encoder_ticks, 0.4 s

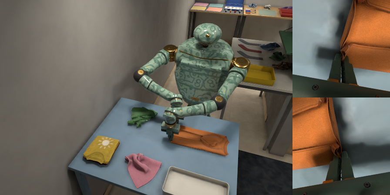R joints 89 23 -110 110 97 -80 108, 387 -55 23, -1 6 -100, 10 -99 -6, 4. L joints 76 -7 -84 52 99 -105 -81, 524 -41 22, -2 6 -100, -11 99 7, 4. Torso joints 308. Base. Camera 1441 261 1072, -71 -37 -60, -45 89 -2
3065,2310,800,3299,3150,1133,3278,4,2916,1973,1094,2644,3179,851,1122,4,308,0,0,2048

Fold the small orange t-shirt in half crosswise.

3108,2289,810,3311,3205,1105,3306,0,2939,2020,1106,2729,3218,812,1168,0,308,0,0,2048
